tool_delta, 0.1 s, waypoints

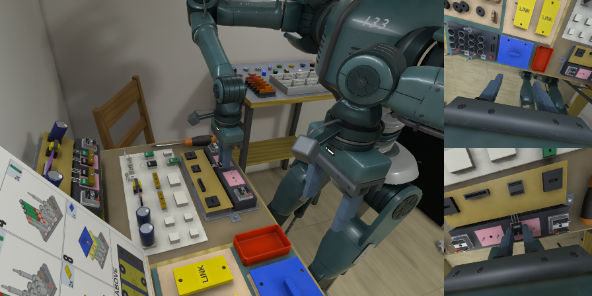R 37 486 656, 1 100 0, -35 0 94, 19. L 177 318 328, 0 100 0, -35 0 94, 62. Base. Camera 534, 4 56 83, 100 -6 0

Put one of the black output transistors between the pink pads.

R500500500500501501503 L500501500500500499500 B500500500
